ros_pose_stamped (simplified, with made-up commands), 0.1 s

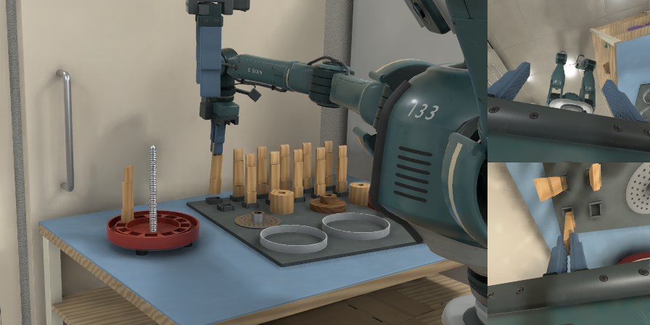R 329 -776 151, 5 -13 -99, -40 91 -14, 6. L 397 125 415, 0 0 -100, 0 -100 0, 110. Base. Camera 439 963 508, -10 -97 -22, -100 10 2
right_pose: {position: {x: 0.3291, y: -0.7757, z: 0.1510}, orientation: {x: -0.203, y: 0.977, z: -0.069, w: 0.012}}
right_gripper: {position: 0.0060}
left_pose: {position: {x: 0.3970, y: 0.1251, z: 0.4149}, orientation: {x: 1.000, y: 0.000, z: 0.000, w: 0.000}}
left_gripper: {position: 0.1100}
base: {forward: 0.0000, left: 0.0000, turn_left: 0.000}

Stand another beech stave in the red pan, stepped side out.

right_pose: {position: {x: 0.3361, y: -0.7642, z: 0.1681}, orientation: {x: -0.302, y: 0.953, z: -0.017, w: -0.004}}
right_gripper: {position: 0.0000}
left_pose: {position: {x: 0.3974, y: 0.1251, z: 0.4147}, orientation: {x: 1.000, y: 0.000, z: 0.000, w: 0.000}}
base: {forward: -0.0001, left: 0.0001, turn_left: 0.000}
